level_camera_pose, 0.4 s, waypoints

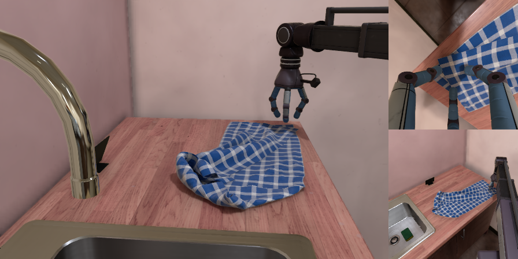R 290 315 1139, 0 100 0, -98 0 -21, 49, tips 0 -32 147, 28 16 147, -28 16 147. Camera 369, 0 30 95, 100 1 0
R572579535500600500402500479049t500500500i500500500m500500500

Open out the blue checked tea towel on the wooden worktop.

R572588535
